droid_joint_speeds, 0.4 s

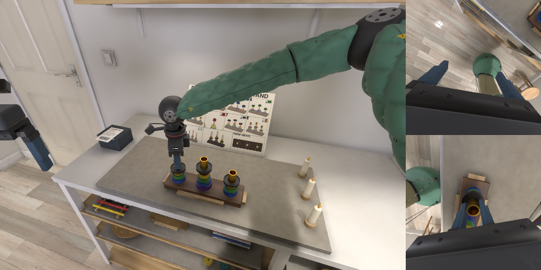R joints 112 19 -117 109 -76 65 167, 670 71 123, 0 1 -100, 100 8 0, 27. L joints 124 81 -98 140 -67 102 -118, 447 364 326, 0 0 -100, 0 -100 0, 110. Torso joints 606. Camera 150 1 585, 83 -3 -55, -4 -100 0

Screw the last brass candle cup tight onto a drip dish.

[0.02, -0.01, -0.02, 0.00, 0.02, -0.02, 0.10, 1.00, 0.00, 0.00, 0.00, 0.00, 0.00, 0.00, 0.00, 0.00, 0.000]
